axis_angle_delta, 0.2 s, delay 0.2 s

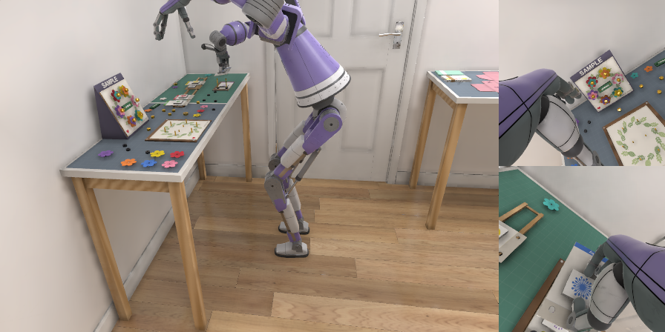R 422 -374 880, 0 0 -100, 2 -100 0, 22, tips 17 21 106, 17 72 107, 7 45 63, -11 42 56. L 399 325 1180, 0 0 -100, -100 0 0, 96, tips 15 12 123, 21 -106 124, 4 -106 125, -13 -107 122. Base. Camera -70 1551 1346, 17 -86 -48, -99 -16 -5

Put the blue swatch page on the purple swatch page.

right position: -1.0 0.7 -0.7; rotation: 0.04 0.12 -0.99 2.0; gripper: 0.7; thumb: 0.0 0.5 -0.2; index: 0.1 -0.6 -0.2; middle: 0.0 0.0 0.0; ring: 0.0 0.0 0.0
left position: 0.0 0.0 0.0
base: 0.0 0.0 0.0
